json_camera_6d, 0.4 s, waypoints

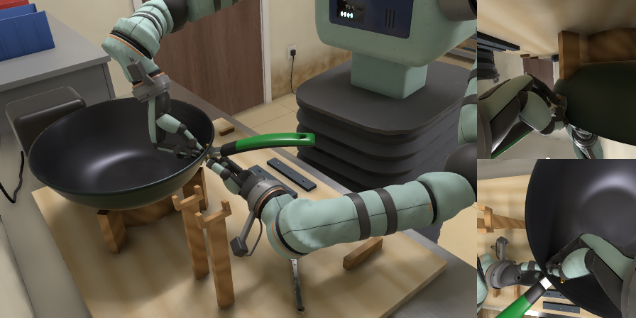R -70 -13 714, 86 51 -4, -45 79 42, 0, tips 11 36 104, 18 40 105, 3 39 105. L -53 -2 719, -81 -59 2, -10 11 -99, 1, tips 15 -29 91, 15 -49 92, 5 -36 62. Base. Camera 1397, -7 -83 -56
{"right": {"position": [-0.070, -0.013, 0.714], "rotation": [-0.245, 0.348, -0.905, -0.448, 0.787, 0.424], "gripper": 0.000, "thumb": [0.011, 0.036, 0.104], "index": [0.018, 0.040, 0.105], "middle": [0.003, 0.039, 0.105]}, "left": {"position": [-0.053, -0.002, 0.719], "rotation": [-0.584, 0.799, 0.144, -0.098, 0.107, -0.989], "gripper": 0.001, "thumb": [0.015, -0.029, 0.091], "index": [0.015, -0.049, 0.092], "middle": [0.005, -0.036, 0.062]}, "base": [0.000, 0.000, 0.000]}

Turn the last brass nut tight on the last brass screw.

{"right": {"position": [-0.068, -0.011, 0.714], "rotation": [-0.243, 0.350, -0.905, -0.449, 0.786, 0.425], "gripper": 0.000, "thumb": [0.013, 0.042, 0.102], "index": [0.018, 0.036, 0.103], "middle": [0.003, 0.038, 0.104]}, "left": {"position": [-0.053, -0.002, 0.720], "rotation": [-0.617, 0.787, -0.011, -0.024, -0.033, -0.999], "gripper": 0.000, "thumb": [0.015, -0.029, 0.090], "index": [0.016, -0.045, 0.091], "middle": [0.005, -0.036, 0.062]}, "base": [0.000, 0.000, 0.000]}
